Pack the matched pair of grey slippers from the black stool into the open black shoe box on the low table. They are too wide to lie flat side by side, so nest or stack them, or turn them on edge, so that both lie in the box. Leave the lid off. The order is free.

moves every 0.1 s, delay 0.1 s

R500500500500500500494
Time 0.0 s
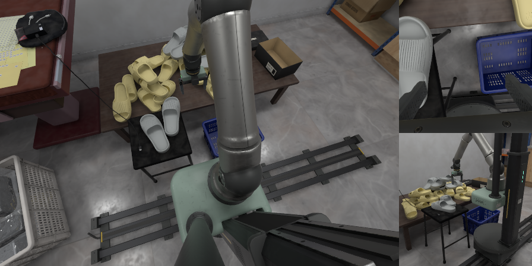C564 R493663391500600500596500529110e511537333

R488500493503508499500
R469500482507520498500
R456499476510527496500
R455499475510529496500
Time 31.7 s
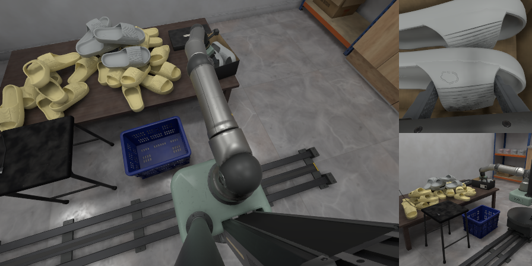C564 R522676467541587527551502414074e501602364

R500500500500500500518
hold
hold
hold
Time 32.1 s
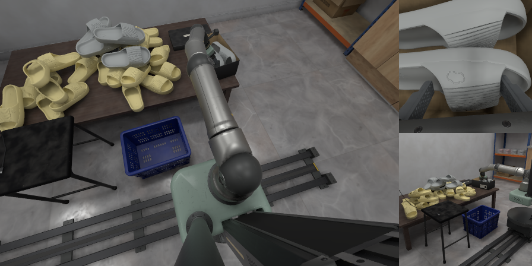C564 R522676467541587527551502414092e501602364

hold
hold
R499498499
R496490497
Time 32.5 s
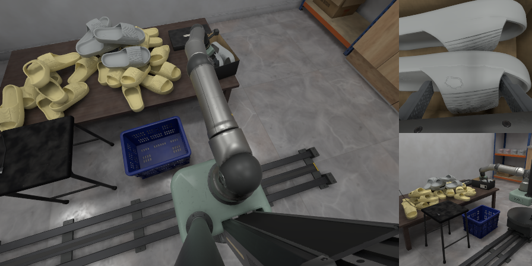C564 R522676467541587527551502414092e501601363

R492481495
R490475493
R489472492
R489464487
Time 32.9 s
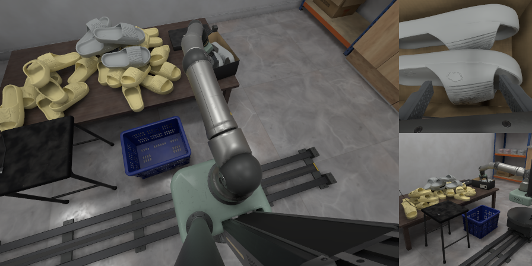C564 R519669465541587527551502414092e497595361

R491456481
R497451475
R505452470
R509452467
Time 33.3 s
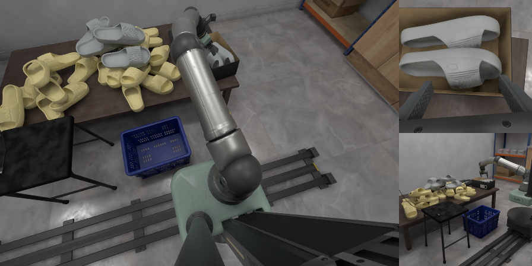C564 R516648455541587527552503414092e490570350

R509452466e493454468
R509452467
R508456470
R506472481
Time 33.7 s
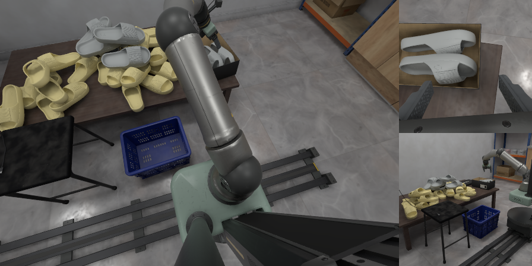C564 R520627440541587527552503414092e488550336

hold
hold
hold
hold
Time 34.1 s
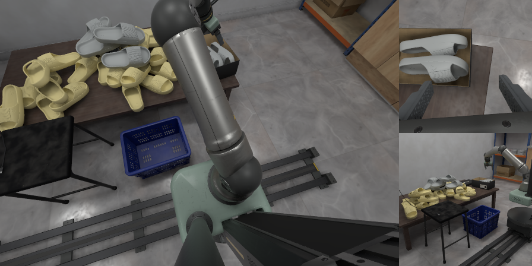C564 R520622437541587527552502414092e489548334

hold
hold
hold
hold
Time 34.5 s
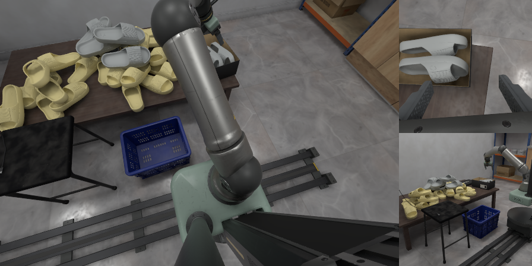C564 R521622437541587527551502414092e489549334

hold
hold
hold
hold
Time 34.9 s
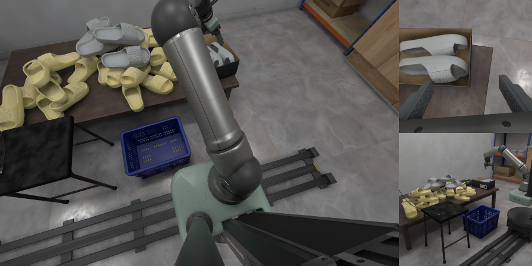C564 R521622437541587527551502414092e489548334

done
